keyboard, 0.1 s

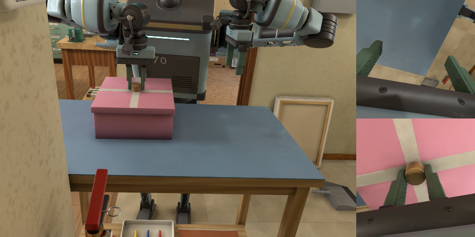R -115 313 883, 0 100 1, -100 0 -7, 29. L 198 252 947, 1 100 0, -14 0 99, 101. Base. Camera 434, 2 43 90, 100 -5 0

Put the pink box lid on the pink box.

R> r2 x29
